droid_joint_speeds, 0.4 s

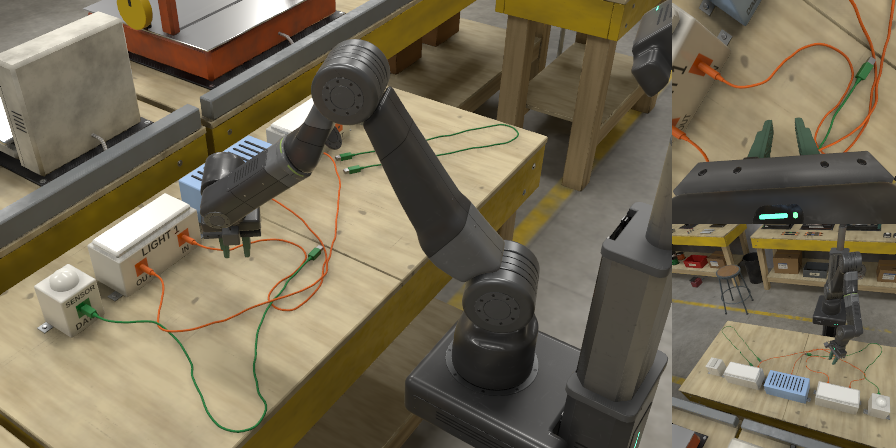R joints -21 43 87 -20 47 85, 599 86 948, 17 -20 -97, -77 -64 0, 30. Torso joints 488. Base. Camera -352 974 1987, 49 -63 -61, -80 -60 -2

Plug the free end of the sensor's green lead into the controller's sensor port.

[0.33, -0.13, 0.34, -0.08, -0.11, 0.44, 0.73, 0.000, 0.000, 0.000, 0.000]
